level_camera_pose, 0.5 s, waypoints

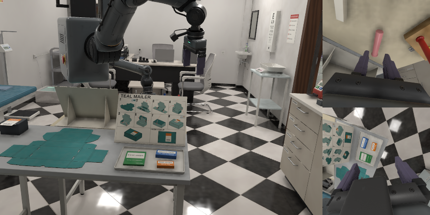R 137 164 1153, 3 97 22, 44 19 -88, 94. L -51 583 1878, 19 91 -37, 89 0 45, 38. Base. Camera 681, 1 28 96, 100 -4 0
R534541538503597522544519412094 L487646719519591463589500545038 B500500500

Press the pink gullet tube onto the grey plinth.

R534541538503597523544519412094 L487648720
